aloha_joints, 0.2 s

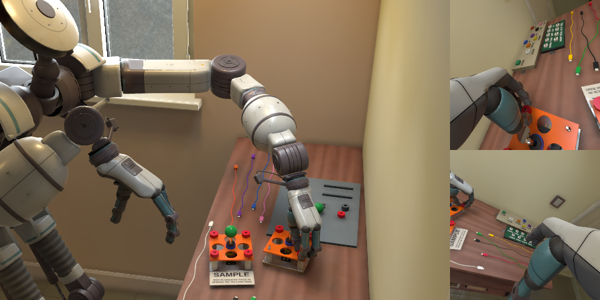R joints 83 65 -30 126 -113 98 -135, 618 -331 319, 0 0 -100, 100 0 0, 119, tips 21 -14 152, 30 130 154, 6 130 155. L joints 115 33 -103 82 85 -40 10, 876 53 72, 2 0 -100, -75 66 -1, 11, tips 22 -42 152, 34 -76 154, 8 -71 153. Torso joints 466. Base. Camera 1216 -1279 1059, -35 82 -45, 92 40 1
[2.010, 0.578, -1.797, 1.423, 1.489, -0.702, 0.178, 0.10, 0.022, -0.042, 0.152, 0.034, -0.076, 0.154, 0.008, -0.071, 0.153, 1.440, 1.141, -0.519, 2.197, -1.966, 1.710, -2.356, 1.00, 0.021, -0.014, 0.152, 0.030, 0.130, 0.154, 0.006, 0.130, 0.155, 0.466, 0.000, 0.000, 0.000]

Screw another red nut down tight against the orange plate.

[1.949, 0.568, -1.696, 1.334, 1.727, -0.773, -0.271, 0.00, 0.024, -0.070, 0.141, 0.031, -0.059, 0.148, 0.008, -0.060, 0.148, 1.440, 1.142, -0.518, 2.197, -1.965, 1.710, -2.356, 1.00, 0.021, -0.014, 0.152, 0.030, 0.130, 0.154, 0.006, 0.130, 0.155, 0.466, 0.000, 0.000, 0.000]
